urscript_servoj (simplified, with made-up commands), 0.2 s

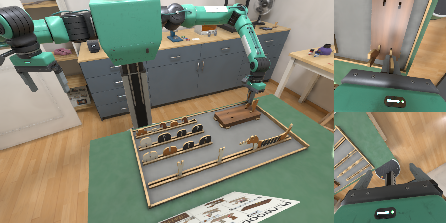R joints 99 74 -83 127 -78 101 -103, 427 -347 391, -1 0 -100, -39 -92 0, 110. L joints 29 88 -57 100 84 -58 -77, 439 589 102, 8 -3 -100, -100 -1 -8, 6. Torso joints 761. Base. Camera 1040 -106 687, -74 23 -64, 32 95 -3
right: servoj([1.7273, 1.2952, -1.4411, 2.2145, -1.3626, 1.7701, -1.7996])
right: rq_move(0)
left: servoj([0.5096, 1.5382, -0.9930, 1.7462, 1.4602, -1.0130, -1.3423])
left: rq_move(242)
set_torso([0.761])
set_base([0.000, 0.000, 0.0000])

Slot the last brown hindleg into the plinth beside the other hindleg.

left: servoj([0.5093, 1.5374, -0.9929, 1.7504, 1.4566, -1.0137, -1.3367])
left: rq_move(255)
set_base([0.000, 0.000, -0.0004])
